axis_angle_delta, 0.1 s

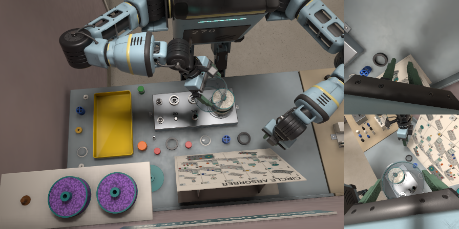R 384 -56 297, 23 56 -79, 92 -38 0, 105. L 541 184 92, 0 0 -100, 77 64 0, 31. Base. Camera 736 -205 1133, -31 0 -95, 7 100 -2

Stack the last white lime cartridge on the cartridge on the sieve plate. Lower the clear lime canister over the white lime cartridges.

right position: -1.8 4.3 0.9; rotation: 0.08 -0.17 0.98 1.7; gripper: 10.0
left position: 0.0 0.0 0.0
base: 0.0 0.0 0.0
